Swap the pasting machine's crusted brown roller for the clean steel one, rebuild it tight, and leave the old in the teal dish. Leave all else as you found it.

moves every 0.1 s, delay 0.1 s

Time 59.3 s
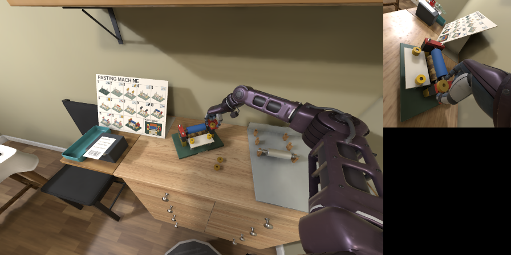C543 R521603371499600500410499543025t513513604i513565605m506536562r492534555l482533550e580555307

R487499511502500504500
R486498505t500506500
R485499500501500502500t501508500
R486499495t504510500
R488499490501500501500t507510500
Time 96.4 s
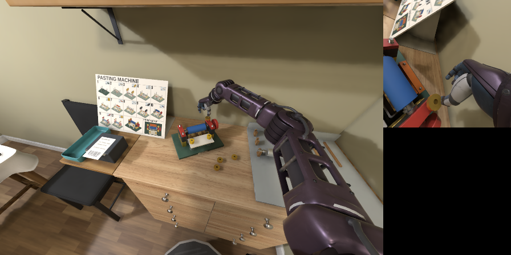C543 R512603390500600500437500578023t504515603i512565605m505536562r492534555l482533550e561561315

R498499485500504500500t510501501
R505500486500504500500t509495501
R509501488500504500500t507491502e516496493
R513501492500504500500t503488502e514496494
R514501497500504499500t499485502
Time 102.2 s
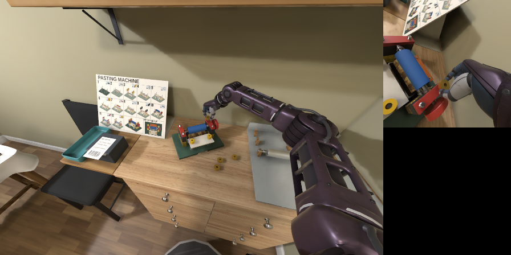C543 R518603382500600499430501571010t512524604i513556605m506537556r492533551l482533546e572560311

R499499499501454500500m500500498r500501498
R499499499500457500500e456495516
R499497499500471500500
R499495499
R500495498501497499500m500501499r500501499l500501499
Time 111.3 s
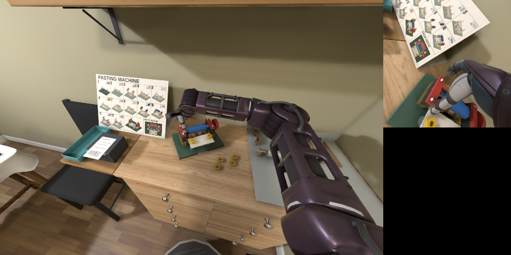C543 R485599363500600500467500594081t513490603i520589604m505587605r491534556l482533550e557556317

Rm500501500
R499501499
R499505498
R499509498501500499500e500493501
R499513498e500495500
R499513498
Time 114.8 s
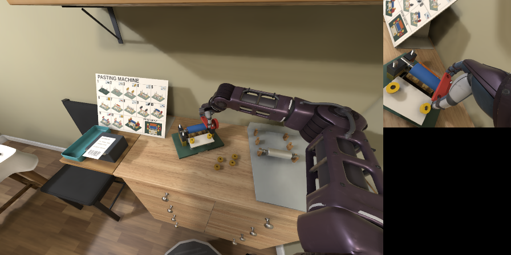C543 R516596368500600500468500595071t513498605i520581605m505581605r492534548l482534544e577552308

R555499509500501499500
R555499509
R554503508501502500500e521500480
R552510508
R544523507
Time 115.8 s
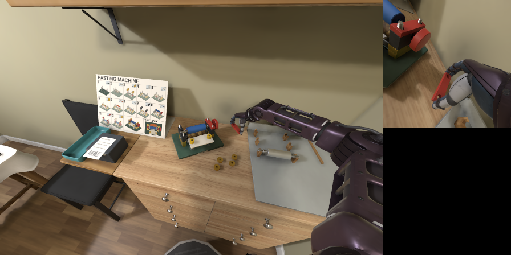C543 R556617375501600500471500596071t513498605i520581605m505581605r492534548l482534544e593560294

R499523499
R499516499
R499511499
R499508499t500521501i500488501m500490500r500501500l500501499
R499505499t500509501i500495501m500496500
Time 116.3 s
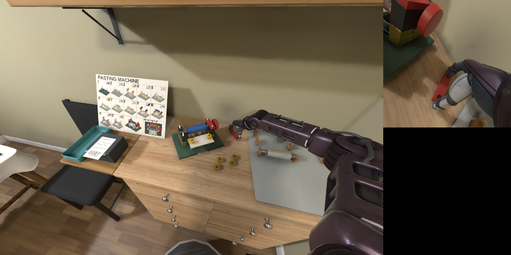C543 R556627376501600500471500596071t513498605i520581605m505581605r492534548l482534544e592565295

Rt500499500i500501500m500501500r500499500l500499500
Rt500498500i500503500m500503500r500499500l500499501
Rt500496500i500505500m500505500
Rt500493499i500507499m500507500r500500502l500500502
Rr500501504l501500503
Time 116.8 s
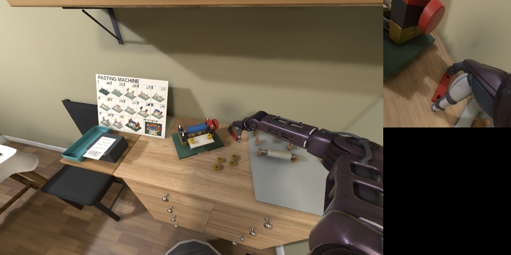C543 R556628376501600500471500596080t512493604i520586605m505586605r492534548l481534544e591566296

Rt500497499r500500504
Rl501499504
Rr500500502
Rr500500502l500500503
Rl500500501
Rr500500502l500500501
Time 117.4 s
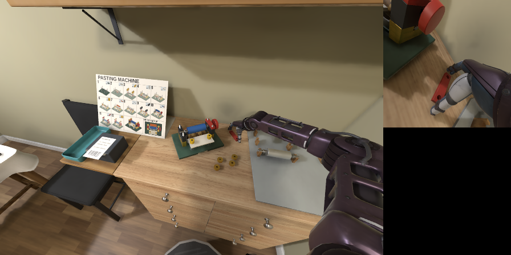C543 R556628376501600500471500596081t512489603i520590604m505590605r492534554l482533549e591565296

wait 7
R499494499
R499488499
R499477499e504489497
R499467499e505486496
R496455499e504482498
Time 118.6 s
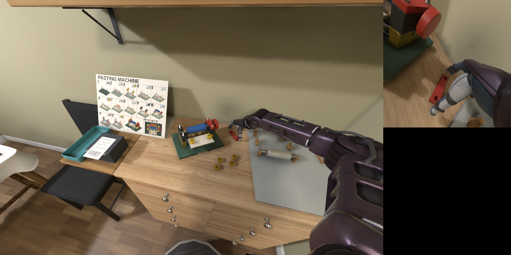C543 R556624376501600501471500596081t512489603i520590604m505590605r492534555l482533550e592564295

R491449498e502482500
R479449498500499500500e497483505
R467457499500498500500e492486510
R455471500499498500500e483488517
R447483499499498500500e480492519
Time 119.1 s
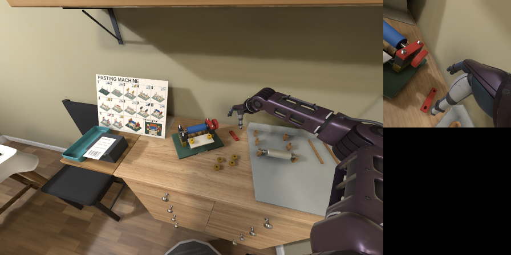C543 R549601375501600501470499595081t512489603i520590604m505590605r492534555l482533550e592555296

R448494499e478497520
R453498499500498500500e478498518
R462500499
R471501499
R481502498500499501500
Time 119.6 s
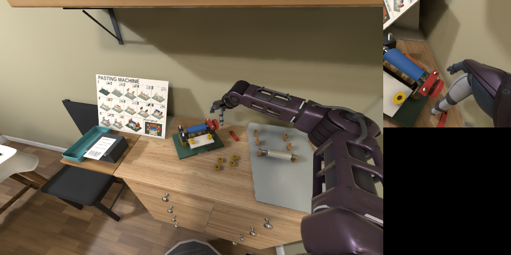C543 R526597375501600500467500594081t512489603i520590604m505590605r492534555l482533550e581553306

R489504498
hold
R498501499
hold
hold
hold
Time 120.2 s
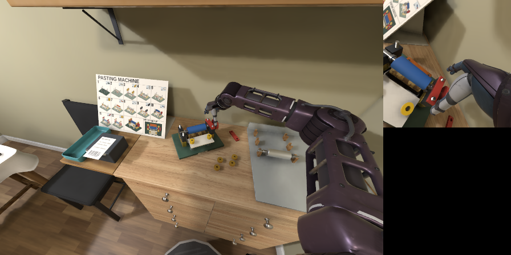C543 R520598375500600500466500594081t512489603i520590604m505590605r492534555l482533550e578554308

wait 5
R500499498
hold
hold
hold
R499504500
R499509500
R499514500
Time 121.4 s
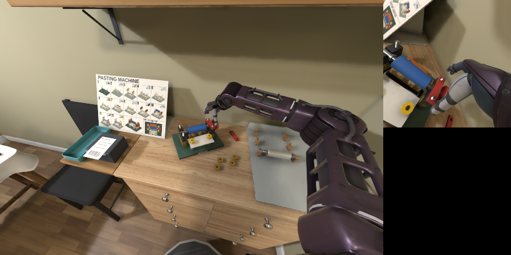C543 R521599375500600500466500594081t512489603i520590604m505590605r492534555l482533550e578554308

R499515500
R499513499
R499509499
R499505498
hold
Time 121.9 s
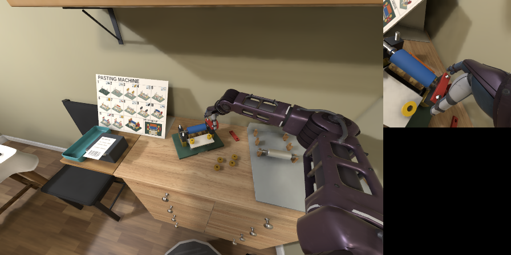C543 R521605375500600500466500594081t512489603i520590604m505590605r492534555l482533550e578557308

hold
Rt500510501i500495501m500494500
R499499499500501499500i500488501m500488500
Rt500508501i500488501m500488500
Rt500502500i500501500m500500499
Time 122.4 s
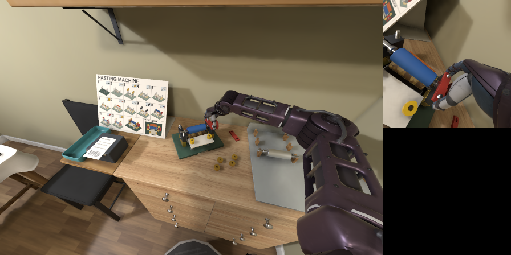C543 R521606375501600500467500594073t512496604i520582605m505582605r492534555l482533550e578557308

Rt501512502i500499501m500499500l500500499
Rt501521501i499494501m500495500r500500498l500500498
Rt501525500i499488501m500489500l501500498
Rt501523500m500488500r500500497l501500498
Ri499487502l501500498
Rr500500498l500500498
Rr500500498l500500498
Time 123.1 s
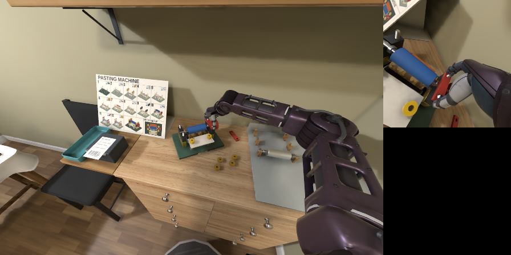C543 R521606375501600500467500594071t512499605i520582606m506582605r492534552l483533547e578557308

hold
R499497499i500488501r500500498l500500498
R499492499
R500485499r500500498l500501499
R502476499
R513476497
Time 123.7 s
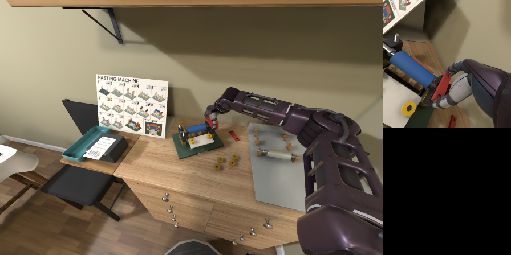C543 R521602375501600500467500594071t513499605i520582605m506582605r492534549l482533544e578556308

R532484494500501500500m499489500r499501499l500501499
R547495492500502500500e529497477
R553502491500503500500e530499474
R545516492e525504477
R530533495500501500500r500501499l500501499
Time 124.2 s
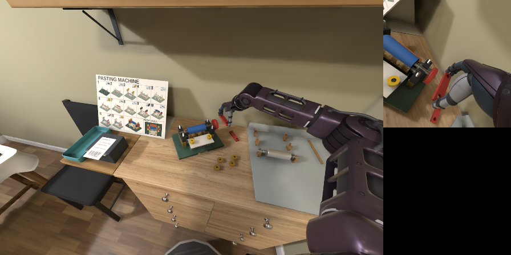C543 R540598373500600500470500595071t513499605i520582605m505582605r491534548l482534543e588554300

R516546497
R506548498
R501543499
R499535499
R499526499
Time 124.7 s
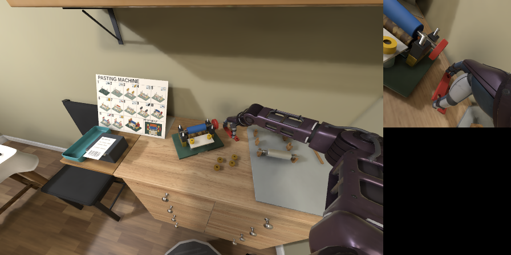C543 R546620372500600500470501595071t513499605i520582605m505582605r491535547l482535542e591561296

R499519498
R499512499
R499508499
R499505499t500512501i499494501m500494500
Rt500499500i500499500m500499500
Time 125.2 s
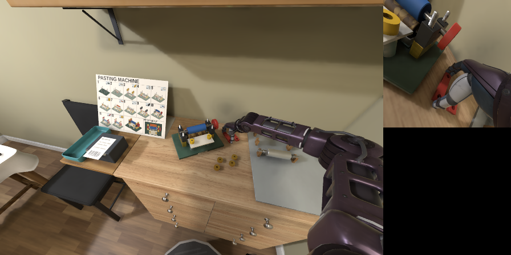C543 R546628372500600500470500595071t513499605i520582605m505582605r491535547l482535542e590565297

R499500499t500498500i500502500m500502500
Rt500497500i500504500m500504500
Rt500494499i500506499m500507500r500500501l500499501
Rt500494499r500499505l500498504
Rm500503500r500499504l500499503
Rl500500504
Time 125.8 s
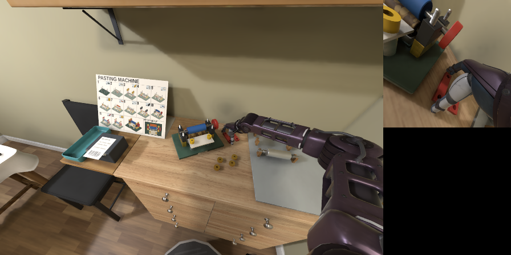C543 R546628372500600500470500595081t512491604i520588605m505589605r492535549l482534544e590566297

Rr500500502l501499503
Rl501499503
Rr500500502l501499502
Rr500500502
Rl500500501
Rr500500502
hold
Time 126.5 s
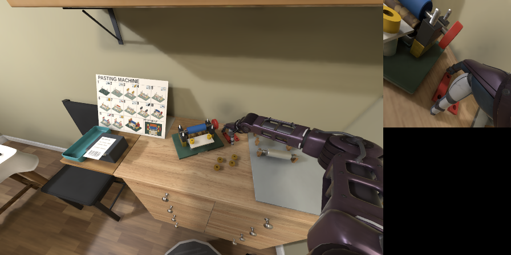C543 R546628372500600500470500595081t512489603i520588605m505590605r492534555l482533550e590566297

R499498499
R499495499
R499489499
R499480499e503489499
R499470499
R499459499
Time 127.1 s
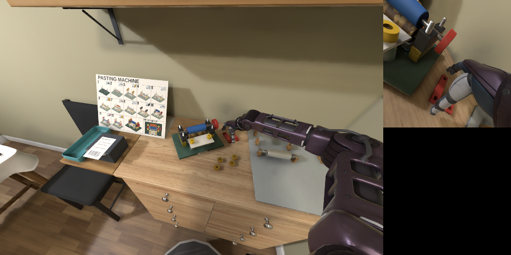C543 R546623372500600500470500595081t512490603i520588605m505590605r492534555l482533550e591564297

R498451499t500505501i500495500m500494500
R492449499t500511501i500488500m500488500
R483452499t500513501i500490500m500488500
R468466499500499500500t500511500i500494499m500489500
R455481499t500505500i500498499m500495500e480490519
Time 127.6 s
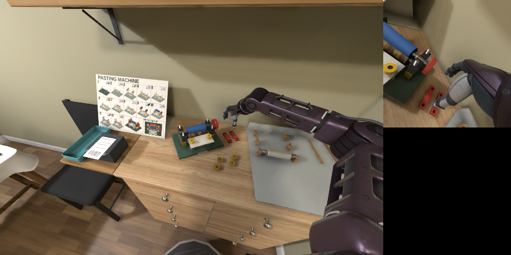C543 R542600372500600500470500596063t513502605i520576606m505578605r492534555l482533550e591556297

R448493499500498500500t500502500i500499500m500499500e475492522
R447498499t500510500i500495500m500496500r500500499l500500499
R451500498500498500500t500505500i500498500m500497500r500499500l501500500
R457499498t501512499i500494500m500493499r500500498l500500499
R465501498t500495500i500501500m500501500r500500501l500500501
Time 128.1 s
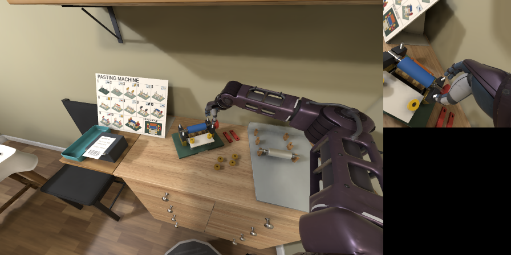C543 R518596372500600500468500595048t513511605i520571605m505571605r492534555l482533549e580552307

R474502499i500502500r500500501
R483503499
R491504499
R496503498500499500500
hold
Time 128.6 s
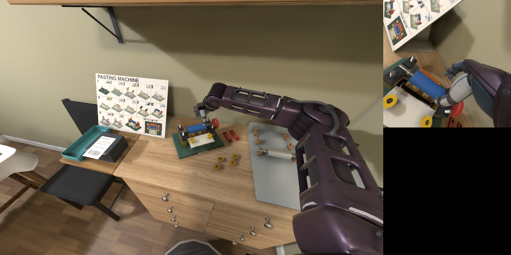C543 R508598372500600500467500595054t512506605i520573605m505572605r492534556l482533550e572552311

hold
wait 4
R500503500
R500508500
R500515500
R500519500
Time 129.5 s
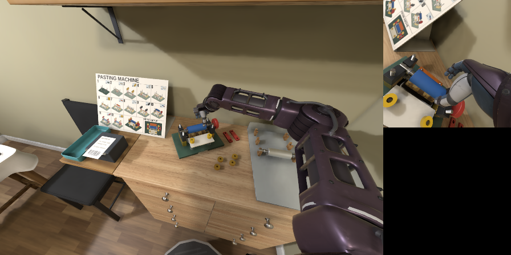C543 R508599372500600500467500594054t512506605i520573605m505573605r492534556l482533550e572553311

R500518500
R500516499
R499511499
R499508499
R499504499
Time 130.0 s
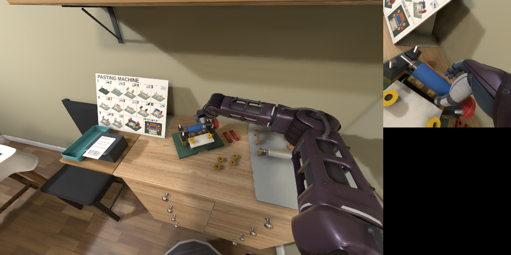C543 R509608372500600500467500594054t512506605i520573605m505573605r492534556l482533550e572558311

hold
hold
Rt500506500i500495500m500494500
Rt500512500i500488500m500488500
Rm500488500
Rt500511500i500488500m500488500
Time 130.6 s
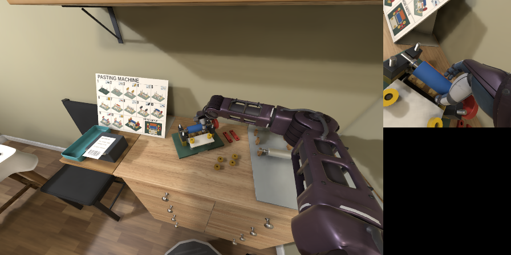C543 R508609372500600500467500594043t512511605i520567606m505567605r492534556l482533550e572558312

Rt500502499i500499499m500500499
Rt501511498i499497499m500498498r500500498l500500498
Rt502523494i499492498m500492496l501500498
Rt503528491i499489497m499489496r500500497l501500498
Ri499489497l501500498
Rt502529490i499485496m499485495r500500498
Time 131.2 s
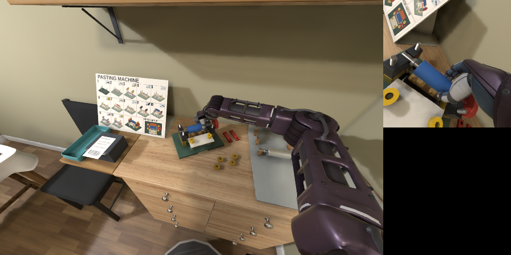C543 R508609372500600500467500594030t513517604i520560605m505560604r492534553l483533548e572558312

Rr500500498l500500498
Rr500500498l500500498
Rm500486495r500500498
Rt503530490i498486496r500500498l500501498
R499496499
R499492499
R499483499r500501499l500501499e501488500
R499473499501500500500
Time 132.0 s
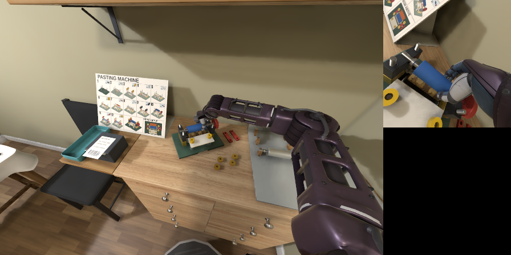C543 R509608372500600500467500594030t513517604i520559605m505559605r492533549l482534544e572558311

R503465498501501500500
R512460496500502500500t502530490r500501499l500501499
R526466494500504500500
R542481491500507500500
R553495489500509500500
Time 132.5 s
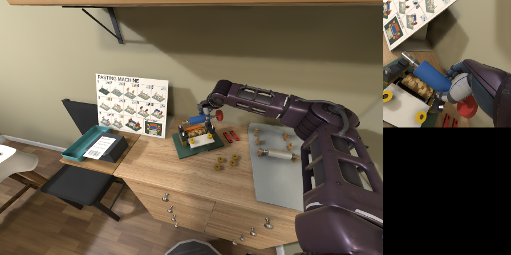C543 R514593371500600501470499595030t513517604i520559605m505559605r492535548l482535543e576551309

R557498489500510500500r499501499
R557498489500510500500e533498470
R556498489500509500500
R556498489500509500500
R557498489500510499500
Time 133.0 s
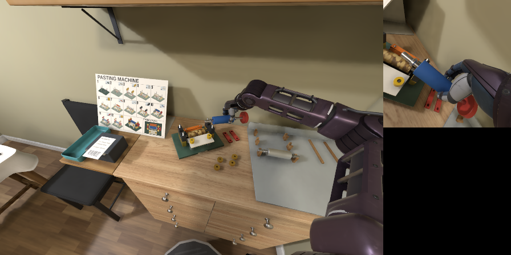C543 R541592367500600501485499599030t512517604i520559605m505559605r491536547l482536543e593551295

R557498489500510499500
R556498489499510499500
R556498489499509500500
R556498489500509500500
R557498489500510500500
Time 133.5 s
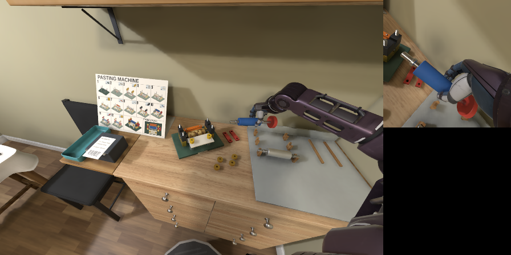C543 R570592362500600500502500600030t512517604i520559605m505559605r491536547l482536543e603553280

R556499489500510499500
R554504489500510499500
R551514490501510499500
R540526492500508500500
R526535495
